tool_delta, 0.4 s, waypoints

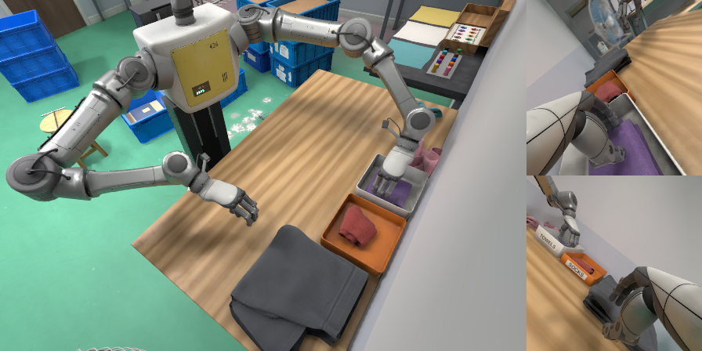R -99 676 403, 35 92 -17, 83 -39 -41, 40, tips 14 23 134, 25 79 135, 7 79 135, -11 79 132. L 343 750 539, -1 100 -3, 59 3 81, 35, tips 14 -25 134, 25 -76 135, 7 -77 135, -11 -77 131. Base. Camera 1601, -5 78 63, 100 7 0

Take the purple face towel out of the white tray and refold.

R501500500500500500501t500500500m500500500 L500500516500500500500t500500500i500500500m500500500r500500500 B500500500
